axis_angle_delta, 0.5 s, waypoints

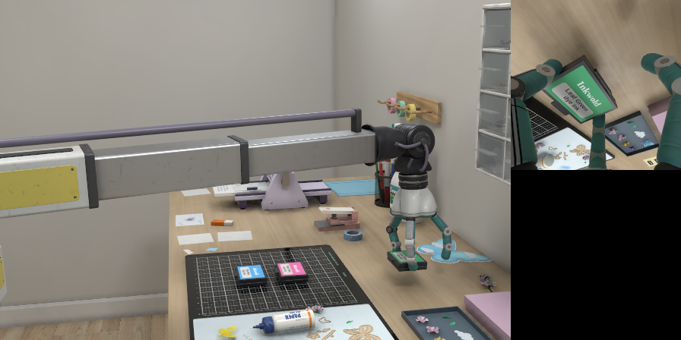R 245 -924 60, -8 -3 -100, -88 -47 8, 94, tips 0 -50 148, 55 32 147, -42 29 148. Camera -968 -439 548, 97 -12 -22, -13 -99 -3

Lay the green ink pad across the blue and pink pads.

position: 4.8 18.0 0.0; rotation: 0.17 -0.33 0.93 1.1; gripper: 7.9; thumb: 0.0 1.5 -0.2; index: 0.0 0.0 0.0; middle: 1.2 -1.7 -0.2
